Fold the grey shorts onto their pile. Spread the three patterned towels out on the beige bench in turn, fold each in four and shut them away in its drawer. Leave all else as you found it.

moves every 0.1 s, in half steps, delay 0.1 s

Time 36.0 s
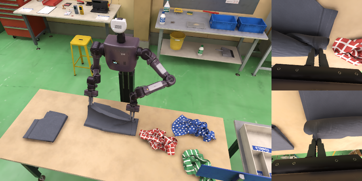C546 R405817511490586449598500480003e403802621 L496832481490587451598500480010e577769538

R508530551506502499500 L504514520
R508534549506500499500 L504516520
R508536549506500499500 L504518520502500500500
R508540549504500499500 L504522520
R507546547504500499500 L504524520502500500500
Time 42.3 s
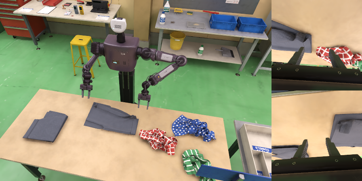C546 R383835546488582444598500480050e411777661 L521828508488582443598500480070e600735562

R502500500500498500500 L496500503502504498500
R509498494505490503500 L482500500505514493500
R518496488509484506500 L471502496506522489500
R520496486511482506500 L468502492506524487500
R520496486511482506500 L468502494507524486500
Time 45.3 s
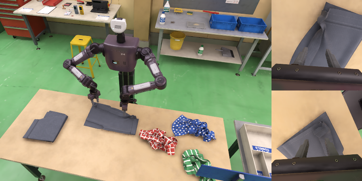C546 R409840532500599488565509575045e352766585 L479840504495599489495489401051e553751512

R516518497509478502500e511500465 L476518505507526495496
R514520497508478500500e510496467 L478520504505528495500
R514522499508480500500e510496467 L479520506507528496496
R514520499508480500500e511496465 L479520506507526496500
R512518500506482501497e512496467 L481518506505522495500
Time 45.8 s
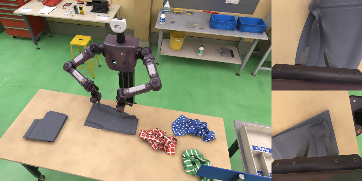C546 R413846531501600497549502587042e355765577 L472846504498600497468497405040e543752510

R508510500e508496480 L491508504502512498500
R504500501500498500497e505500493 L498500502500504500500
R502496502500500500497
hold
hold
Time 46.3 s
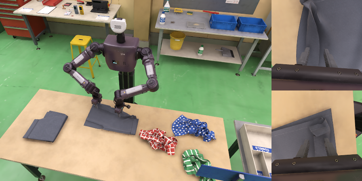C546 R414848531500600500542500591039e356765573 L469848505500600500458500409040e538753509

hold
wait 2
L504498501
R504498501
hold
hold
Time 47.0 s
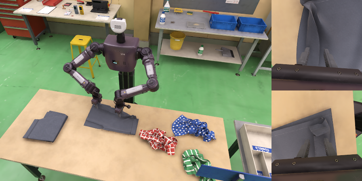C546 R415848530500600500542500591039e357765572 L469848505500600500459500409040e538753509

R500506502 L502506502
R500512502e501496494 L502512502
R498514502e500492492 L500514502
R498514500e500492492 L500514500
R498514502e501494494 L500514500
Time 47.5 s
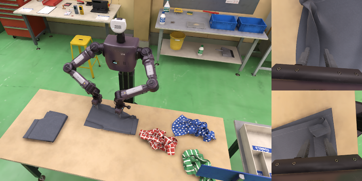C546 R415850530500600500542500591039e356764572 L470850505500600500459500409040e538754510

R500512502e501496494 L502512500
L502506500
R500500502
L500500502
hold
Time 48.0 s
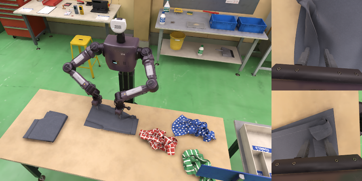C546 R414853531500600500542500591039e356763571 L469853505500600500459500409040e537756510

hold
hold
R500500502500500500497 L502500502500500500496
hold
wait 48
R502500500500500502496 L500500502500500500496
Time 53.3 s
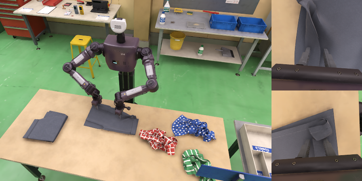C546 R414853531501600500542500591036e356763571 L469853505500600500459500409036e537756510

hold
hold
hold
hold
hold
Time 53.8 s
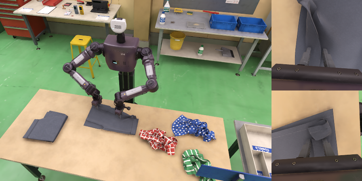C546 R414853530500600500542500591032e357763571 L469853505500600500459501409032e537756510

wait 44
R500498502498500500496 L502500502498500500496
hold
R500500502500500500500
hold
hold
hold
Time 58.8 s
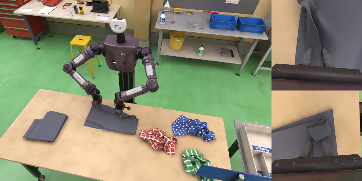C546 R414853530500600500542500591028e356763571 L469853505500600500459500409029e537756510

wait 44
R502500502500500500495 L500500500500500500495
hold
hold
hold
hold
hold
R500498502500500500496 L502500502500500500496
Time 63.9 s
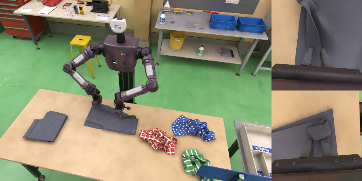C546 R414853530500600500542500591024e356763571 L469853505500600500459500409024e537756510

hold
hold
hold
R502500502500500500496 L502500502500500500496
hold
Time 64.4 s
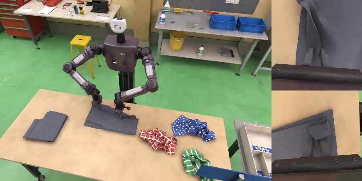C546 R414853530500600500542500591016e356763571 L469853505500600500459500409016e537756510

hold
hold
R500500500498500500496 L500500502498500500496
hold
R500500502 L502500502
hold
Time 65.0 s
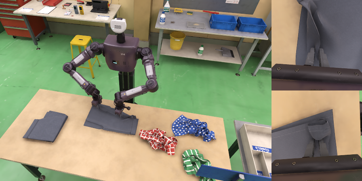C546 R414853530500600500542500591013e356763571 L469853505500600500459500409012e537756510

R500500502500500502494 L502500502500500502494
R500500502500500502494 L500500502500500502494
L500500500500500500500
hold
hold
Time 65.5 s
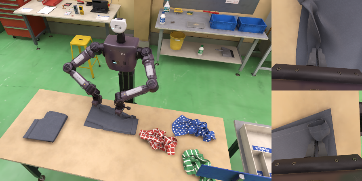C546 R414853530500600500542500591008e356763571 L469853505500600500459500409004e537756510

L502500502
hold
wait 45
R502466498492498502500e489472494 L500468502492500502500
R501434494484496503500e480448492 L501438504484500503500
R499422494482494503495e480440492 L502428502482500503495e512450487
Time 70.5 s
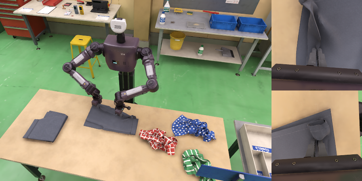C546 R414848530499600496541504591004e354757570 L469849505499600496459496409003e540753509

R499426494482494503500e484442489 L502432500482500503500e506440489
R499430486486496503500e491442484 L501436494486498503500e500440490
R498434478491496504500e496444480 L498438490490498502500e493434487
R496438468493496504500e500442478 L496440480492498502500e492432489
R494440460493498504500e500440478 L497442474492498502500e497446495
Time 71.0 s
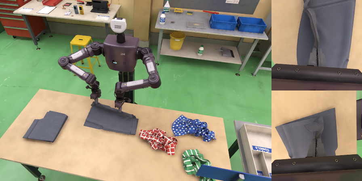C546 R413830526497599483537517591003e351744568 L469832503497599484460484410003e540739507

R493440453491498504500e504438479 L496444468490498502500e494448499
R491440447491496504500e507440484 L495444464491496504500e494446501
R489442443492496502500e507450486 L493446463491496504500
R490446441492496502500e510450488 L492450459490498502500
R491450443491496504500e510456490 L494456458492498502500e496466503
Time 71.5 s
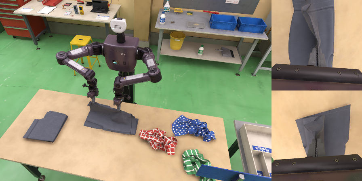C546 R410813511495597475533525591002e353725563 L467816493495597474463474411003e539723507

R489450443491496504500e509468492 L494458460490498502500e495456505
R490454447490498502500e509480492 L493462465491498504500e495468505
R492454451492498502500 L493466467493496504500
R492456451493498504500 L495468464494496501500
R490458449493498504500 L495468462494498501500
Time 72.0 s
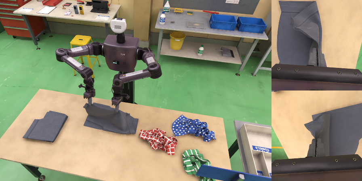C546 R407801497494595468530532590002e354719562 L465806483493594468466468412003e539716508

R492460449492498502500 L494470460493498504500
R492462449494498501500 L495472462493498504500
R490464447495498503500 L495474462492498502500
R490464447493500504500 L492478461494496501500
R492468447492500502500e517486482 L492480459495498503500
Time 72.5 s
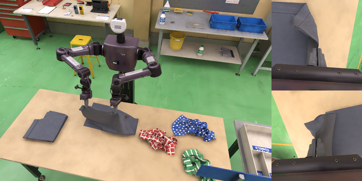C546 R404791482492592463528538588002e358716558 L463799472492592462468462413003e538713508

R492472451492498502500 L493484463493498504500
R496480470 L498490478
hold
L502496502
R501498504
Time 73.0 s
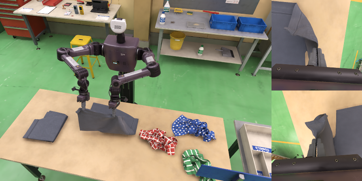C546 R402785471492591458527542587002e360714556 L461796463492591459470458414003e536712508

hold
hold
hold
hold
hold
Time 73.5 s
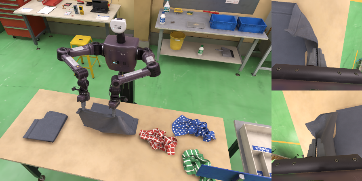C546 R402786471492591458527542587002e360714556 L461795463492591459470458414003e536712508

hold
hold
hold
hold
hold
